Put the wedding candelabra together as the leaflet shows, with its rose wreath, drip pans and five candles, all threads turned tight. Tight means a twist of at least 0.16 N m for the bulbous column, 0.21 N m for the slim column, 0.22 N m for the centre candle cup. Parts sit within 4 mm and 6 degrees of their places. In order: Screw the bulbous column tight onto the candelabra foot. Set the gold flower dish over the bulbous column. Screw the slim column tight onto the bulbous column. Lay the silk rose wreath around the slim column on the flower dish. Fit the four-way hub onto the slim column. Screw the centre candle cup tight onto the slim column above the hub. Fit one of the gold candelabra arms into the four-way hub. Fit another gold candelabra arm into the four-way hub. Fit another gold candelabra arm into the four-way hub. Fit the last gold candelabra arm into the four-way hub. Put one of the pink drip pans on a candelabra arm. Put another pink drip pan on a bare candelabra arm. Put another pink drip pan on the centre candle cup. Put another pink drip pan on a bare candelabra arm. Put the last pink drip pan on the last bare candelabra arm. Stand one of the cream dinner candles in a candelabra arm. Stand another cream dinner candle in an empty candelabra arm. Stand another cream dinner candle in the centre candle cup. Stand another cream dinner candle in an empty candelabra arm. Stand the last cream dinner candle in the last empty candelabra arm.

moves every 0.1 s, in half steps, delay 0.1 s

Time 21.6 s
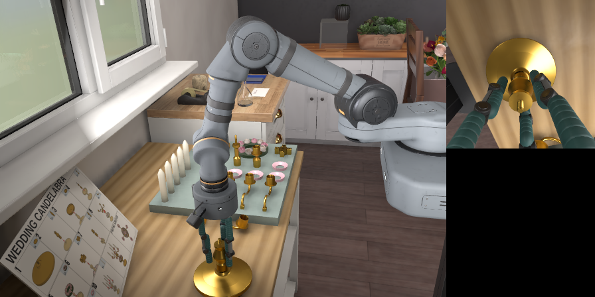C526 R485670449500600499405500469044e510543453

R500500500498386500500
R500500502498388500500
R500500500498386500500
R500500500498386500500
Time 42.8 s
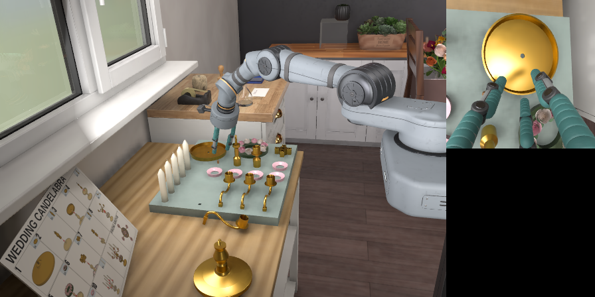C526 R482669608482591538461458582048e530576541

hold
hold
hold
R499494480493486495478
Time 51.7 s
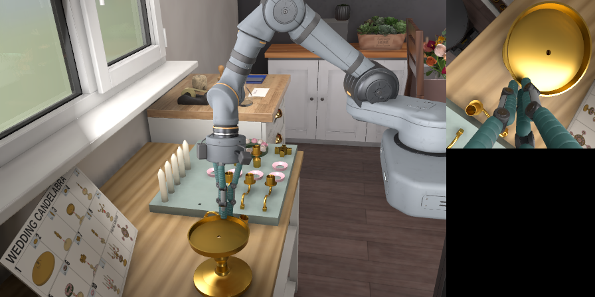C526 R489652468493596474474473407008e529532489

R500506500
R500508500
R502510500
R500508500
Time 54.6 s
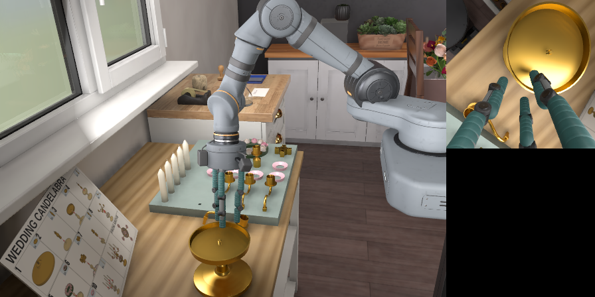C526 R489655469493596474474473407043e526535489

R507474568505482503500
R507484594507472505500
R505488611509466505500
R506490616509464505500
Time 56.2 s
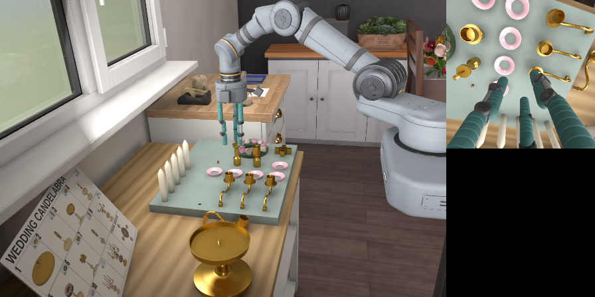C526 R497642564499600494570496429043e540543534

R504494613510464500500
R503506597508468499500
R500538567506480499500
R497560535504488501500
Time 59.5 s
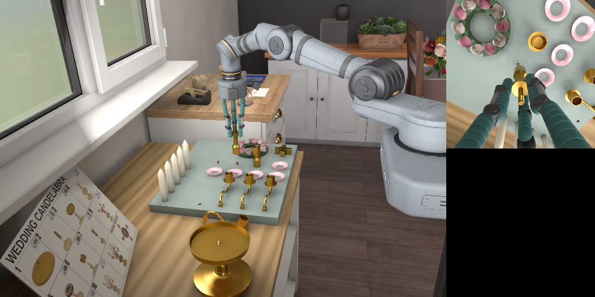C526 R498645587500600501588500453026e538563545

R495482402500474500500
R495484389498472498500
R491488382498470498500
R491490382498468498500
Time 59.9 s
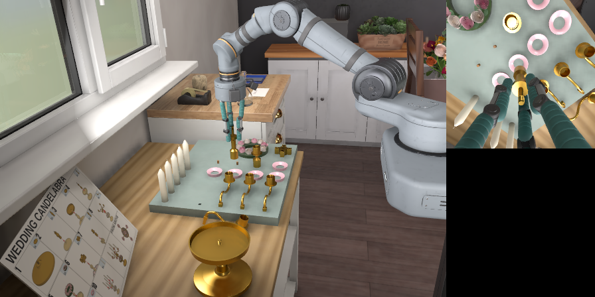C526 R496641565500600501596501472026e539544534

R493488382498470498500
R492488384498470498500
R492488384498468498500
R491488382498468498500
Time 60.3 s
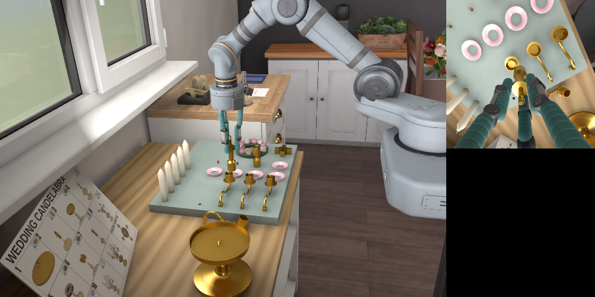C526 R493639539499600501600501495026e539534520

R491488382498470498500e499482439
R490488384498470498500
R492490384498468498500
R490490384500468500500
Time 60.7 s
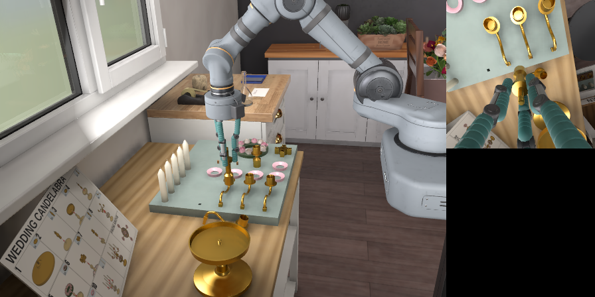C526 R491637513500600501598500519026e538529506

R490490384500468500500
R490488384498470498500
R490488384498470498500
R490488384500468500500
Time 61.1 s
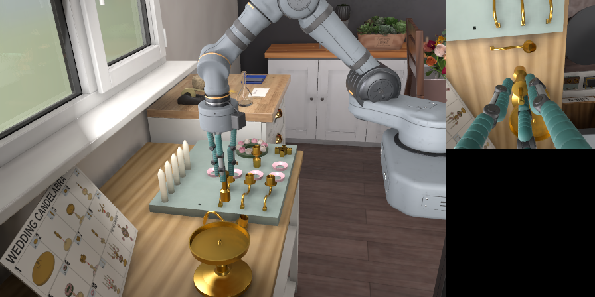C526 R489634487500600500591500542026e536526491

R490488384500468500500
R490488384500470500500
R491490392498472500500
R491494406498474500500
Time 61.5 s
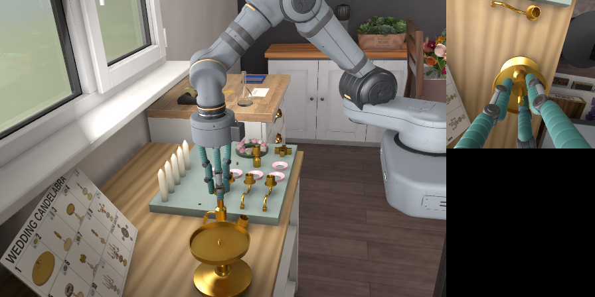C526 R486632462500600501578499562026e534526476

R494504434498482500500
R496518464500490500500
R500522488
hold
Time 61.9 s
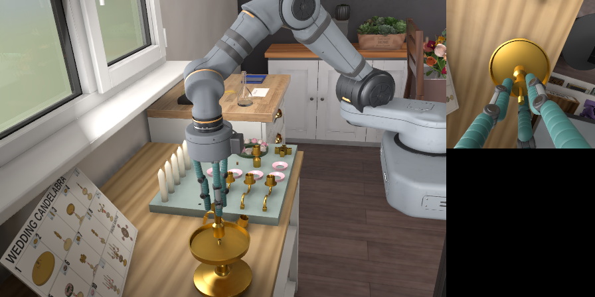C526 R485634449501600501570499571026e531528467

hold
R500498500
hold
R498502500
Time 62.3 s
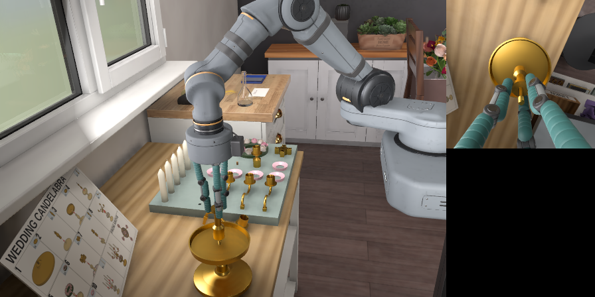C526 R485635449500600501570499571026e531529467

R498504500498500498500
R500506500
R500506500
R500508500
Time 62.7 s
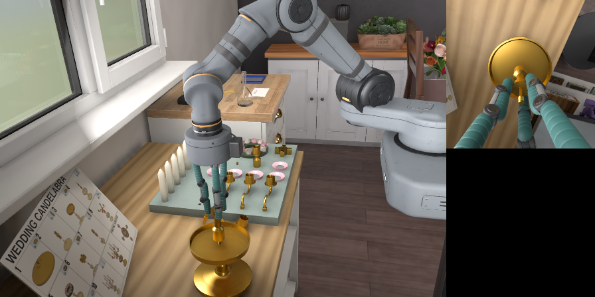C526 R485636449501600500570499571026e530529467

R500510498
R500510500
R500510500
R500508500
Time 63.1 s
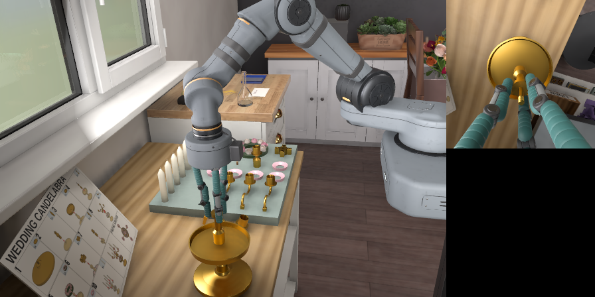C526 R485638449501600500570499571026e529530467

R500500500
hold
hold
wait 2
R498500500500500500500
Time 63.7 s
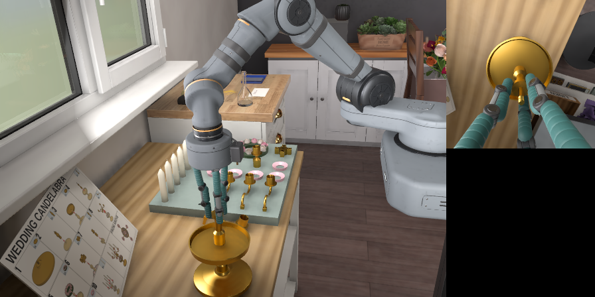C526 R485638449501600500570499571026e529530467

R498500500500500500506
R498500500500504500500
R498500500500512500500
R498500500500544500500
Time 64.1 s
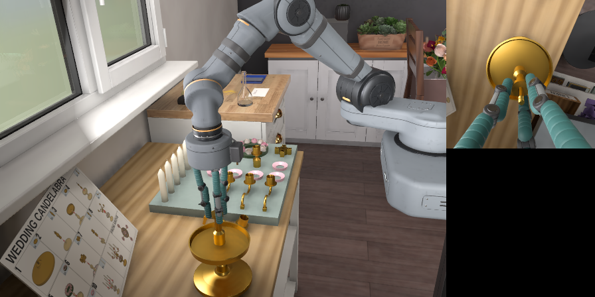C526 R485638449502600499572499569027e529531467

R498500500502586500500
R498500500502610500500
R498500500502616500500
R498500500502618500500
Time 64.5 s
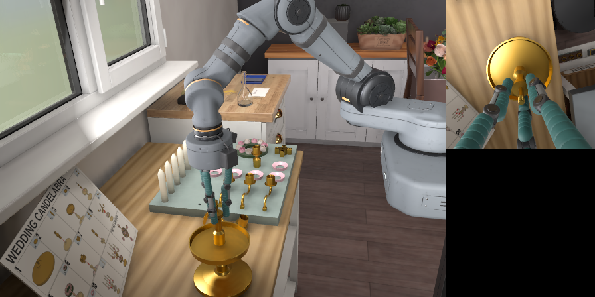C526 R485638449501600499599499511027e529530467

R498500500502620500500
R498500500502620498500
R498500500502618498500
R498500498502618500500
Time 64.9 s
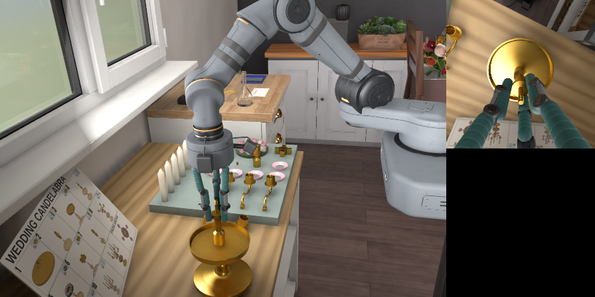C526 R485639449501600499571499429027e529529466

R498500500502618500500
R498500500502618500500
R498500500504618499500e502502500
R498500500504618499500
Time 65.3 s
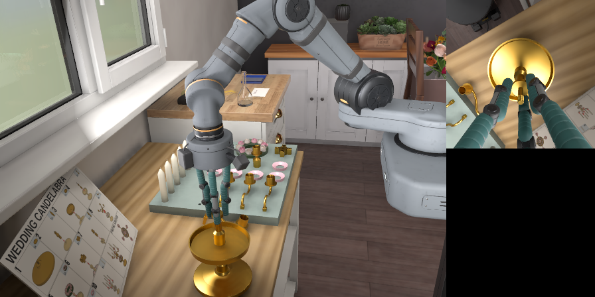C526 R485639449501600499489499401027e528528465

R498500500502618500500
R498500500502618500500
R498500500502620500500
R498500500502618500500
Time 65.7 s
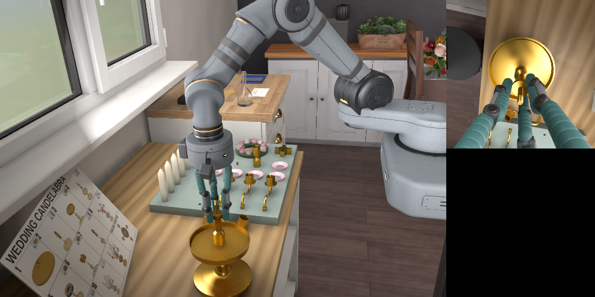C526 R485639449501600500416501446027e528529465

R498500500502618500500
R498500500504618499500
R498500500504618499500
R498500500502618500500
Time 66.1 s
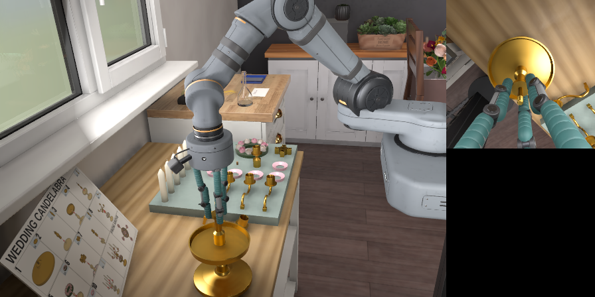C526 R485639449501600500405501532027e528528464

R498500500502618500500
R498500500502586500500
R498500500502538500500
hold
